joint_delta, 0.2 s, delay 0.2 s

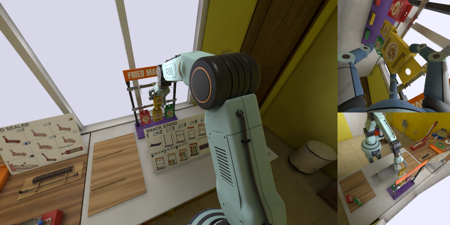R joints 0 28 83 1 35 -2, 681 4 1132, 50 1 -86, 86 3 50, 87, tips 0 -57 147, 43 22 147, -43 23 146. Torso joints 318. Base. Camera 48 180 1578, 70 -26 -66, -35 -94 0

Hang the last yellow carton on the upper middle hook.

R499524463498510502485t500500500i491498499m509498499 B500500500
